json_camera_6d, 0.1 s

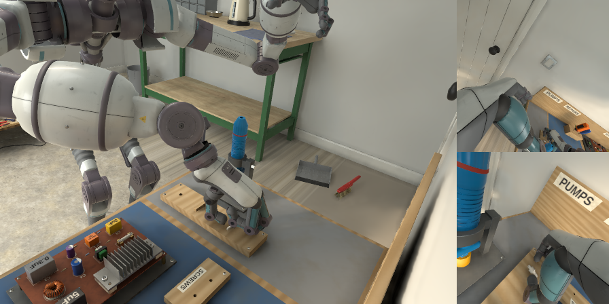R 12 160 660, -8 86 50, 93 25 -28, 20, tips 24 30 134, 25 86 136, 9 54 92. L 176 -349 801, -45 73 -52, -88 -46 12, 119, tips 21 14 152, 30 -130 154, 6 -130 154. Camera 488, 8 -86 -50
{"right": {"position": [0.012, 0.160, 0.660], "rotation": [0.366, -0.441, 0.820, 0.927, 0.247, -0.281], "gripper": 0.020, "thumb": [0.024, 0.030, 0.134], "index": [0.025, 0.086, 0.136], "middle": [0.009, 0.054, 0.092]}, "left": {"position": [0.176, -0.349, 0.801], "rotation": [0.155, -0.507, -0.848, -0.878, -0.463, 0.117], "gripper": 0.119, "thumb": [0.021, 0.014, 0.152], "index": [0.030, -0.130, 0.154], "middle": [0.006, -0.130, 0.154]}}

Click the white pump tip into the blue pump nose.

{"right": {"position": [0.012, 0.158, 0.659], "rotation": [0.397, -0.478, 0.783, 0.916, 0.254, -0.310], "gripper": 0.020, "thumb": [0.024, 0.030, 0.134], "index": [0.026, 0.086, 0.135], "middle": [0.009, 0.054, 0.093]}, "left": {"position": [0.176, -0.349, 0.801], "rotation": [0.154, -0.507, -0.848, -0.879, -0.463, 0.117], "gripper": 0.119, "thumb": [0.021, 0.014, 0.152], "index": [0.030, -0.130, 0.154], "middle": [0.006, -0.130, 0.154]}}
